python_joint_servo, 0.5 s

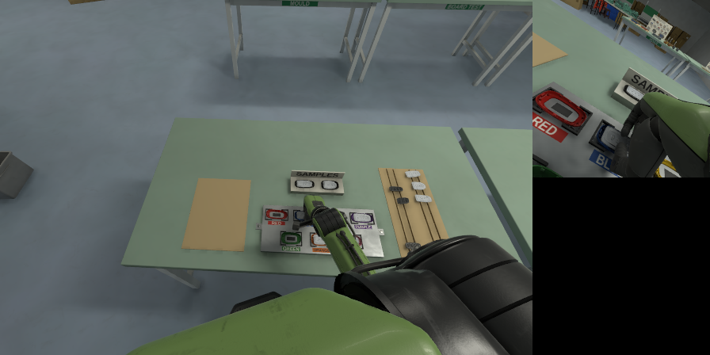R joints -17 14 104 -51 29, 390 -250 13, 3 7 -100, 94 -33 0, 3, tips 17 34 105, 18 61 107, 6 43 74, -10 40 66. Torso joints 817. Base. Camera 115 -20 776, 52 -16 -84, -29 -96 0
arm.servo_j([-0.298, 0.245, 1.809, -0.887, 0.511])
arm.gripper.move(0.003)
arm.move_thumb(0.017, 0.034, 0.105)
arm.move_index(0.018, 0.061, 0.107)
arm.move_middle(0.006, 0.043, 0.074)
arm.move_ring(-0.010, 0.040, 0.066)
torso.move(0.817)
base.move(0.000, 0.000, 0.000)

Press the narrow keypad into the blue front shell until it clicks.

arm.servo_j([-0.303, 0.250, 1.827, -0.902, 0.516])
arm.gripper.move(0.004)
arm.move_thumb(0.017, 0.033, 0.107)
arm.move_index(0.017, 0.061, 0.109)
arm.move_ring(-0.010, 0.040, 0.067)
